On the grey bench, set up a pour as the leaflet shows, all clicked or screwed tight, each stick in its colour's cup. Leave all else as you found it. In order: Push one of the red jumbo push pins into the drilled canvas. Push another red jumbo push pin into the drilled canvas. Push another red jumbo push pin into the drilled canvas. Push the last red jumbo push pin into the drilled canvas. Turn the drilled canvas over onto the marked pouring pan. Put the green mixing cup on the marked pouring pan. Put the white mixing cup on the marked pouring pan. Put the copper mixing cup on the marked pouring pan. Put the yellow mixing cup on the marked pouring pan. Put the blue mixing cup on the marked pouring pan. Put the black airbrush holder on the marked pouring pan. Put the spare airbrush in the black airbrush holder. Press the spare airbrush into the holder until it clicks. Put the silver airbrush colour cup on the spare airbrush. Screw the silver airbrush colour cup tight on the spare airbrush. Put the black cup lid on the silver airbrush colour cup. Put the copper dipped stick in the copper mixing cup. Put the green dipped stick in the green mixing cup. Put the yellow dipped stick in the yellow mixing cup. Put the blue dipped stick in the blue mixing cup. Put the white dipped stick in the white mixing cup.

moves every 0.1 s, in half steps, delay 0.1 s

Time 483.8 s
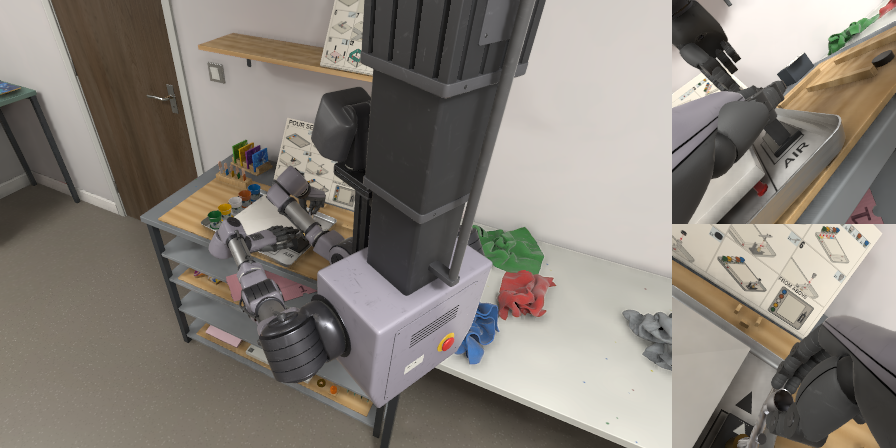C538 R486727555501600500555499583028t513523624i522565625m505568625r488542559l472540553e519705473 L459751523535589528428545447030t555396574i530357597m505345600r480355598l456378585e464708432

Rt502500501r500498506l500498506
Rr500499504 L499518493m500528523
Rt500502500r500500503
Rl500500501
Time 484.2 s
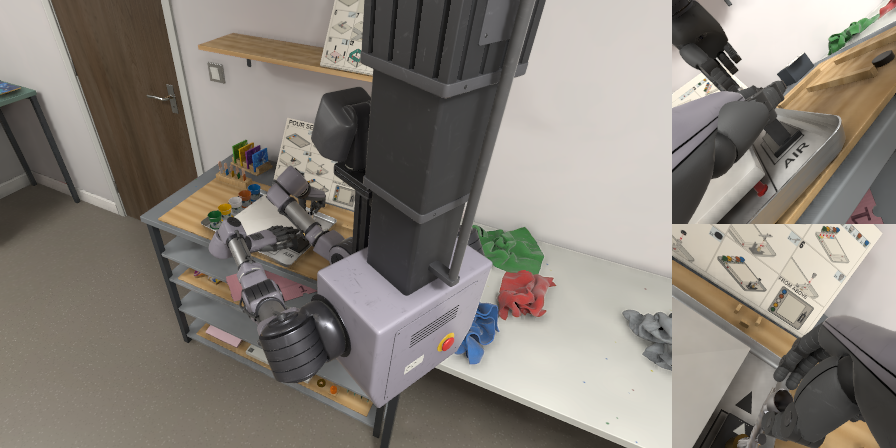C538 R486727555501600500555499583031t515523624i522569625m505570625r489540566l473538559e519705473 L459751523535589528428545447030t555396574i530357597m505346601r480355598l456378585e464708431

Rl500500501
L499518493
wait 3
R500502496
R499504493
L499518493
hold
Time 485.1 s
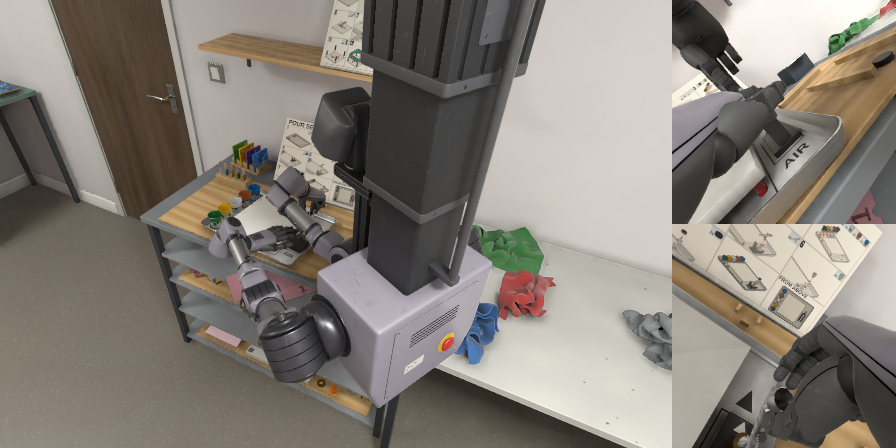C538 R486727555501600500555499583031t515524624i522569625m505570625r489540566l473538559e519705473 L459751523535589527428545447030t555396574i530357597m505346601r480355598l456378585e464708431

R501502498
Lm500528522
R501500498 L499514493
R499490497 L498500495
R499476497 L500484496m500528522
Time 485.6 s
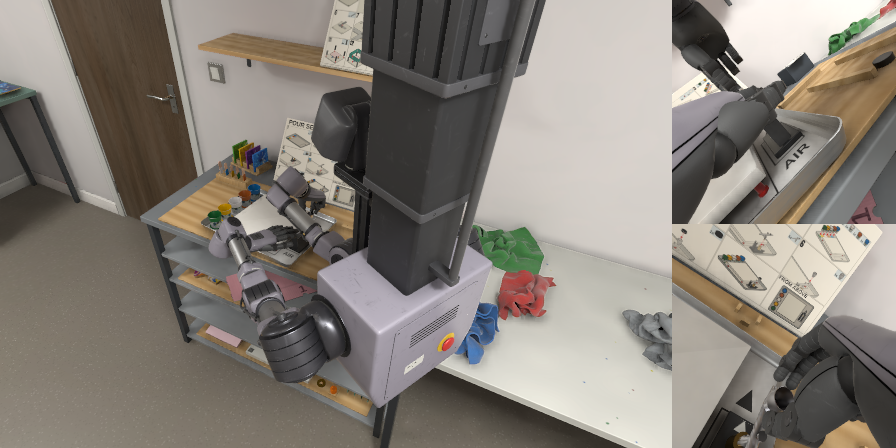C538 R486727555501600500555499583031t515524624i522569625m505570625r489540566l473538559e519705473 L459750523535590527428544447029t555396574i530357597m505347602r480355598l456379585e464708431

R499458497 L500462496
R499452497 L499454497m500524517
R499468497 L499468497m500512508
R500490500 Lm500506503
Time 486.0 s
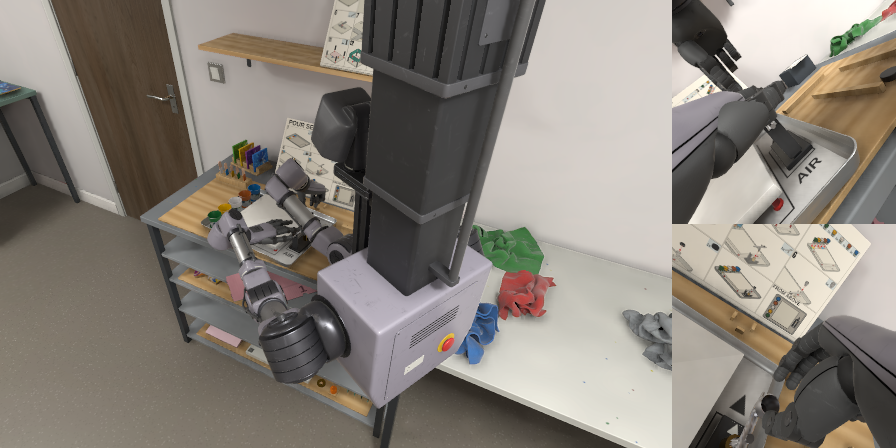C538 R485719554501600500555499583031t515524624i522569625m505570625r489540566l473538559e517702474 L459742523533591525427541446017t555396574i530357597m505372622r480355598l456378585e466708432

Lm500496497
Lm500482487
Lm500479484
Lm500482485
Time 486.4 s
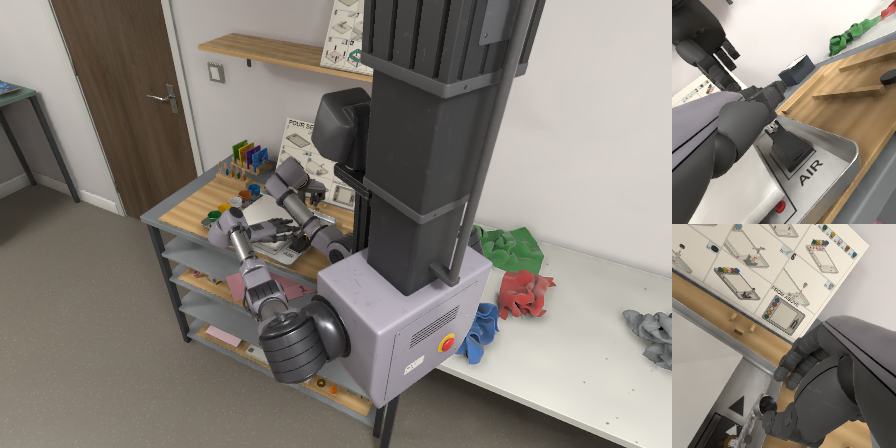C538 R485719554501600500555499583031t515524624i522569625m505570625r489540566l473538559e517702474 L459742523533591524427540445024t556396574i530357597m505357612r480355598l456378585e466708432

R501502503 L502500501m500490491
Lm500495495
L501500503
Lm500499499
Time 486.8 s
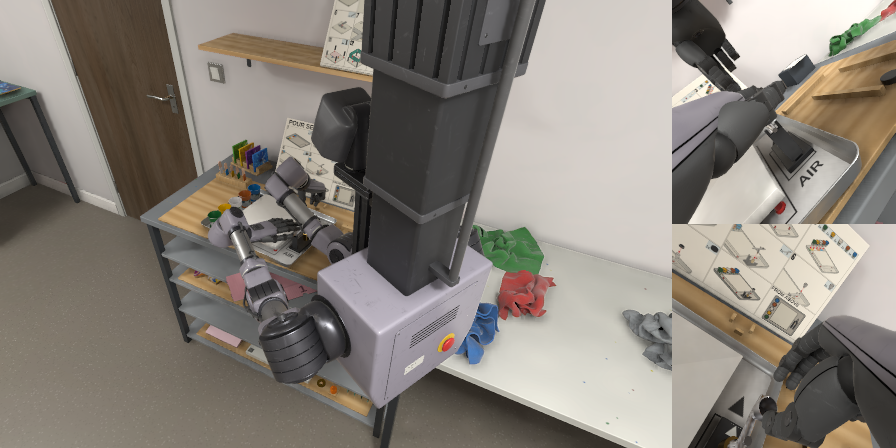C538 R486719555501600500555499583031t515524624i522569625m505570625r489540566l473538559e518702474 L460742523533591524427540445029t555396574i530357597m505347603r480355598l456378585e466708432

R500500500
hold
R500496500 L500496500
R500490500e500490500 L500490500e500490500
R500480500e500480500 L500482500e500480500
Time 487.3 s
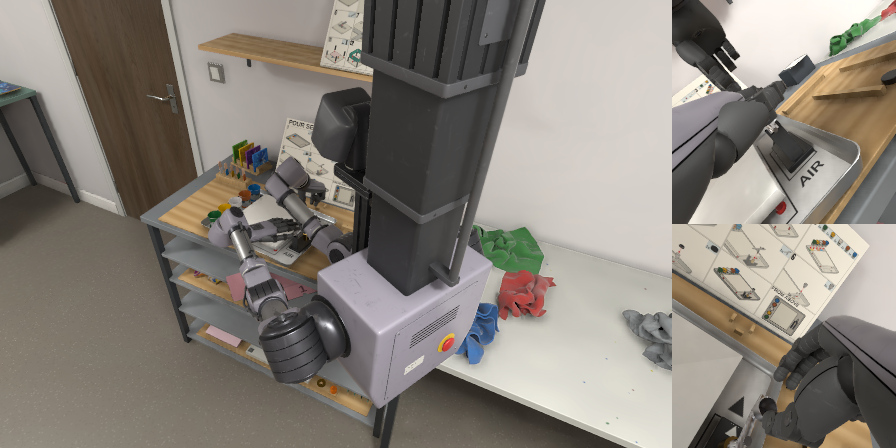C538 R486719555501600500555499583031t515524624i522569625m505570625r489540566l473538559e518701474 L460741523533591524427540445029t555396574i530357597m505346602r480355598l456378585e466708432

R500472500e500470500 L500472500e500470500
R500466500e500462500 L500464500e500464500
R500456500e500456500 L500456500e500456500
R500448500e499452502 L500450500e500454500
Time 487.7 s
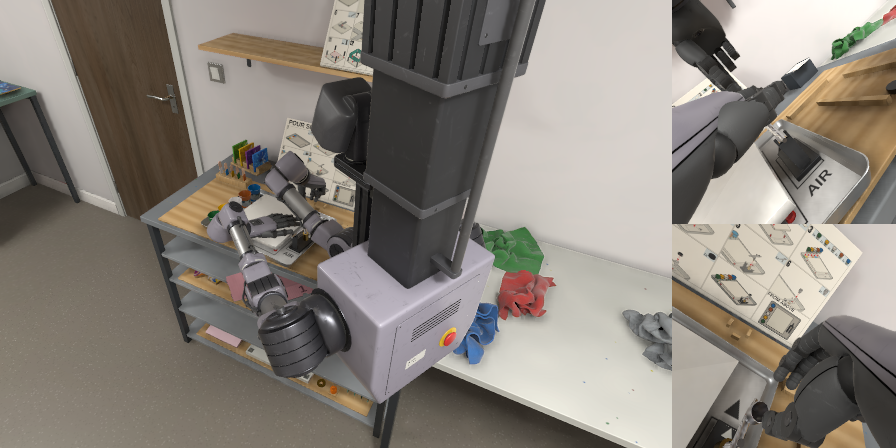C538 R486713555501600500555499583031t515524624i522569625m505570625r489540566l473538559e518696474 L460736523533591524427540445029t555396574i530357597m505346602r480355598l456378585e466702432

R500444500e498448504 L500444500e502454501
R500448500e499450502 L500446500e500454500
R500454500e499452502 L500454500e500454500
R500456500e500454500 L500458500e500454500
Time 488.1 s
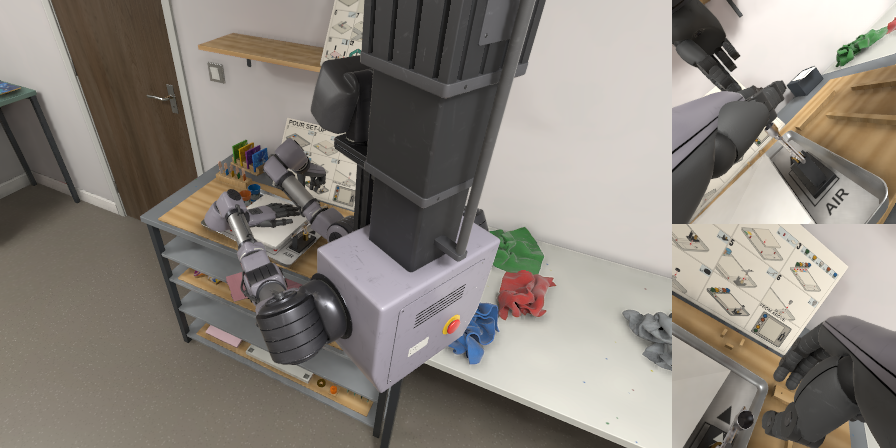C538 R486701555501600500555499583031t515524624i522569625m505570625r489540566l473538559e517683475 L460724523533591524427540445029t555396574i530357597m505346602r480355598l456378585e466690432

R500456500e500454500 L500456500e500454500
R500456500e500454500 L500454500e500456500
R500454500e499454502 L500452500e500456500
R500456500e499456502 L500456500e500456500
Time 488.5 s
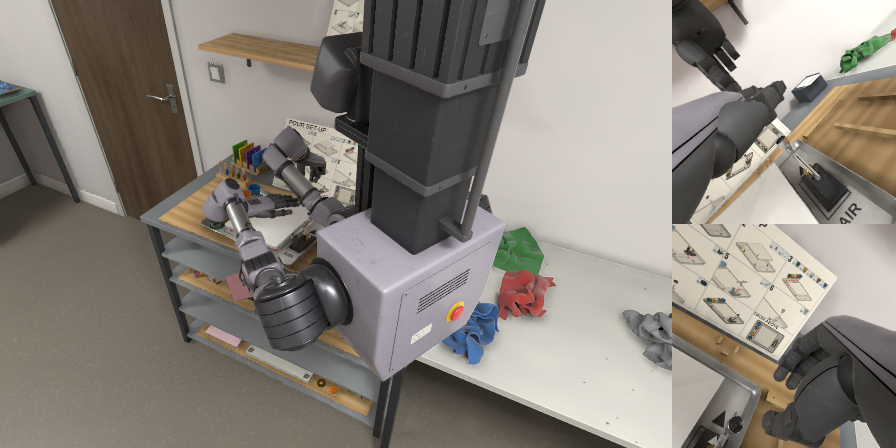C538 R486691555501600500555499583031t515524624i522569625m505570625r489540566l473538559e517674475 L460714523533591524427540445029t555396574i530357597m505346602r480355598l456378585e466681432

R500458500e500456500 L500458500e500456500
R500456500e500454500 L500456500e500454500
R500454500e499452502 L500454500e500454500
R500454500e500454500 L500456500e500454500
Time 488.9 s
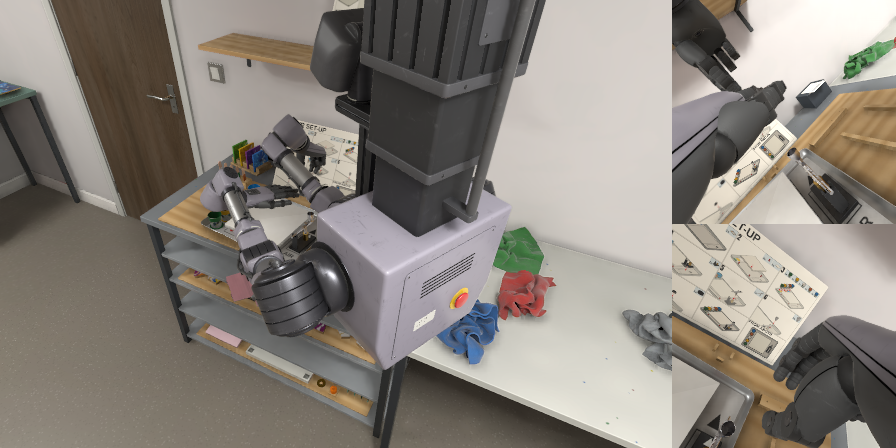C538 R486682555501600500555499583031t515524624i522569625m505570625r489540566l473538559e517665475 L460705523533591524427540445029t555396574i530357597m505346602r480355598l456378585e466672432

R500456500e500454500 L500456500e500456500
R500456500e500454500 L500456500e500456500
R500454500e499454502 L500452500e500456500
R500458500e500456500 L500458500e500458500
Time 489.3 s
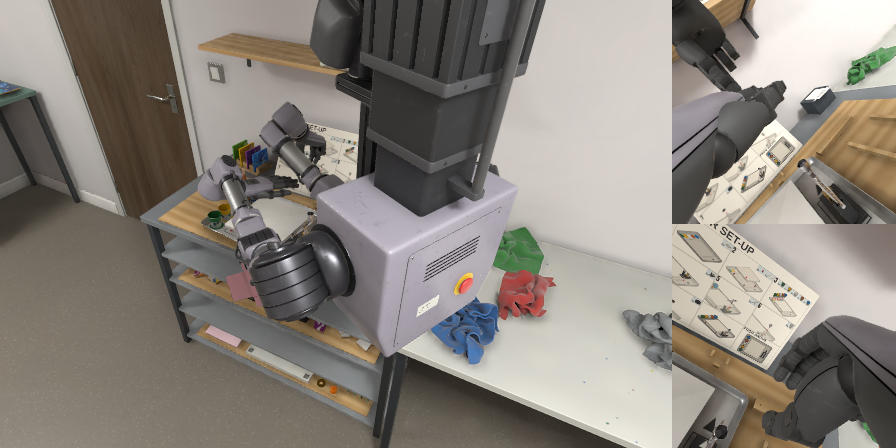C538 R486674555501600500555499583031t515524624i522569625m505570625r489540566l473538559e517658475 L460697523533591524427540445029t555396574i530357597m505346602r480355598l456378585e466665432

R500456500e500456500 L500456500e500456500
R500456500e500454500 L500458500e500456500
R500454500e500454500 L500454500e500456500
R500458500e500456500 L500458500e500456500
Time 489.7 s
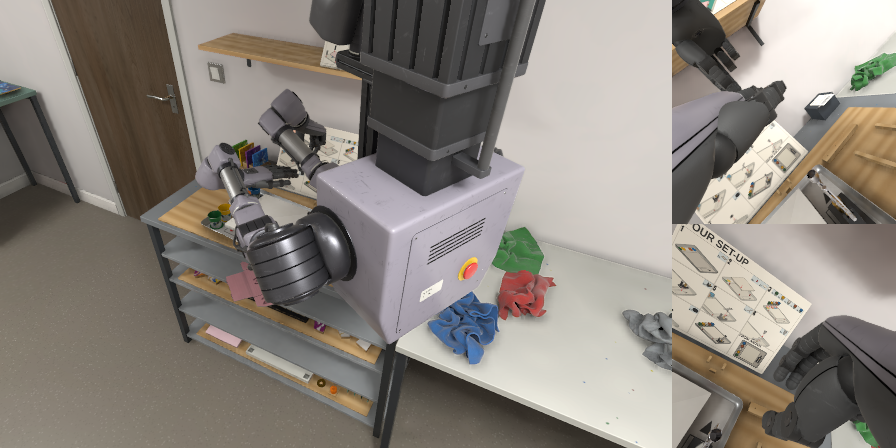C538 R486665555501600500555499583031t515524624i522569625m505570625r489540566l473538559e517649475 L460688523533591524427540445029t555396574i530357597m505346602r480355598l456378585e466655432

R500458500e500456500 L500458500e500456500
R500456500e500454500 L500454500e500456500
R500456500e500454500 L500456500e500454500
R500464500e501458498 L500464500e500456500
